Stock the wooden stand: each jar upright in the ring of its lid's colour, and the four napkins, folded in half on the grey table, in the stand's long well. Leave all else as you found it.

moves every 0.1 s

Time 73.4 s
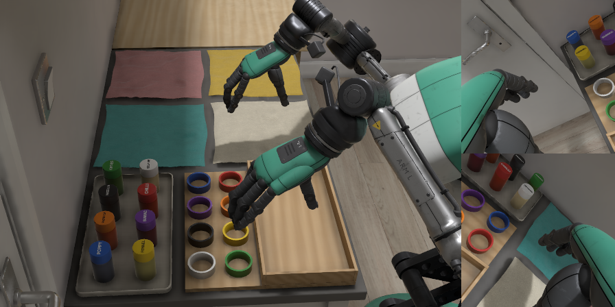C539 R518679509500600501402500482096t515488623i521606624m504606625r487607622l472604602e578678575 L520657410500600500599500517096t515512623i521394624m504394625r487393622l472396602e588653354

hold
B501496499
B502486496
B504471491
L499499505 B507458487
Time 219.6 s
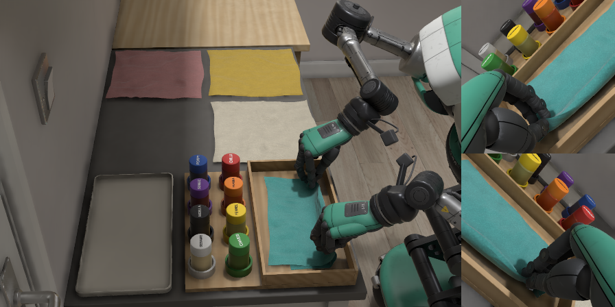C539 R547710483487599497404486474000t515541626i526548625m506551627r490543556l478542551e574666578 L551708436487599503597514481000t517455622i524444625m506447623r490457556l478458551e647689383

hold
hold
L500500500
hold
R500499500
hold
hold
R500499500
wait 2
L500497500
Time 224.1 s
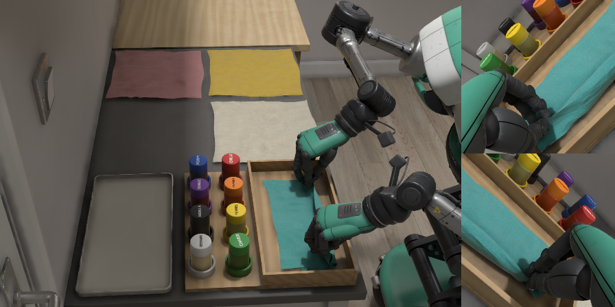C539 R546710483486599497404486475000t514542626i523549625m507551627r490543556l478542551e573667577 L548709436488599502597512481000t517455622i524444625m505447623r490457556l478458551e644689383

R499499500t501502499i501501500m500499498r500498505l501498504 L499499500t498511502i499497500m501493502r500502509l501502505
R498499500t501498498i500508500m500505498r500499504l500499503 L499499500t498519502i499491500m501487502r500502507
R498499500500500499500t502492497i500516500m499510498l500500502 L499499500t499514502i500491501
R498499500t502485496i500522497m499518498r500500502 L498499500t500508501r500500502l500500502
R498498499t501487499i500516499m500513500r500500502 L498498500m500498500
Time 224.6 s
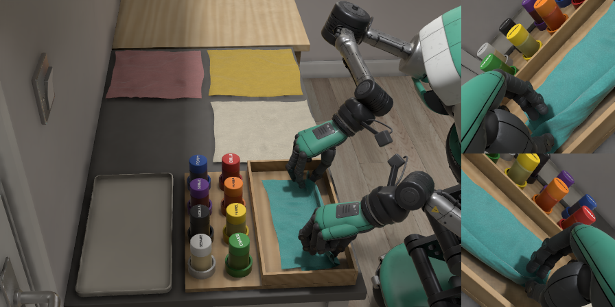C539 R545710483487599497404487475014t515533623i523562625m506562624r490541562l478540558e573667577 L547708436488599502597512481025t515473624i524434625m507434625r490460565l479460557e643689383

R498497499500500499500t500493501i500506500m500506501r500500502l500500501 L499498500l500500502
R499496500i500498502m500499501r500500502 L499497500
R499494500501500498500 L498494500500500499500
R498492500501500498500r500499501l501500501 L498492500500500498500l500501501
R498491500500500498500t500501500r500499501 L498491500500500497500
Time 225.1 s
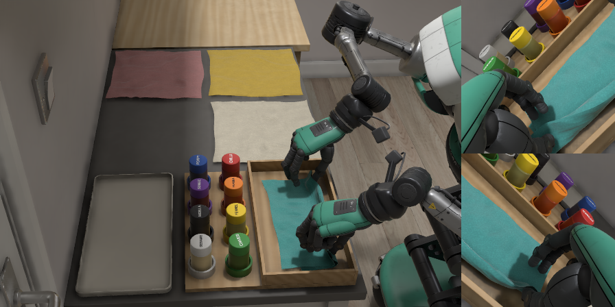C539 R544708483490599498404490474026t515526624i523567626m506567625r490541565l478540559e574666577 L546706436489599502598511481025t515473625i524433626m507433625r490460566l478460559e641688383

R498491500500500497500l501499501 L498491500499500497500
R497491500 L498491501499500497500
R497492500501500498500 L497492500
R498493500501500498500 L497493500500500498500e493495501
R498493500501500498500 L497494500500500498500l501500500e493494501
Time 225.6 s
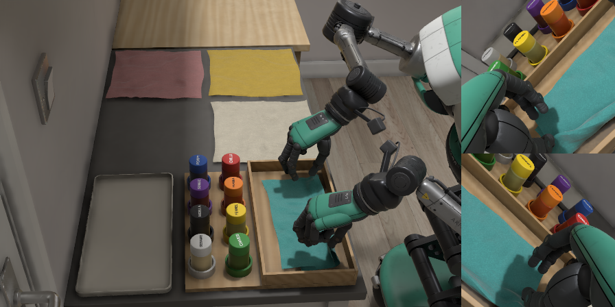C539 R542704483494600499404494474025t515527624i523567626m506567625r490540566l479539560e574665576 L545702436494600501598506481025t515473625i524433626m507433625r490460566l478461560e636687384

R498493500500500498500 L498494500499500498500
R498495500 L498496500
R499497500500500499500 L499497500500500499500
L500498500
hold
